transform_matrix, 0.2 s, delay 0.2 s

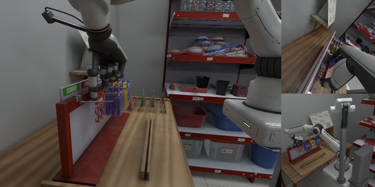R 706 145 231, 6 0 -100, -2 -100 0, 43, tips 22 23 177, 21 109 178, 9 64 89, -14 61 80, -31 59 72. Base. Camera 518 644 356, 9 -97 -24, -99 -10 4
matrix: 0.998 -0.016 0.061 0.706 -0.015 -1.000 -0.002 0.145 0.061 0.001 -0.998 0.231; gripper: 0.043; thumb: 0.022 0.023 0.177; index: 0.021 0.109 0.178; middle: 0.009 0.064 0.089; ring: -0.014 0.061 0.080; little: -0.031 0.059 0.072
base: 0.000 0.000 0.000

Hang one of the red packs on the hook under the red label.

matrix: 0.998 -0.014 0.068 0.707 -0.014 -1.000 0.000 0.146 0.068 0.000 -0.998 0.229; gripper: 0.027; thumb: 0.023 0.034 0.175; index: 0.022 0.099 0.177; ring: -0.015 0.061 0.079; little: -0.030 0.059 0.072
